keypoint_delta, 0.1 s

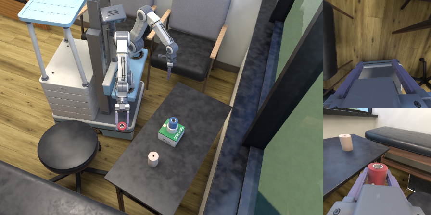R -138 1290 845, 4 39 -92, -100 -2 -6, 47. L 151 1429 1436, 0 100 0, -14 0 -99, 80. Camera 2077, 5 79 61, 100 -7 0

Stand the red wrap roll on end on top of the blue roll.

R500500500494500500506501500
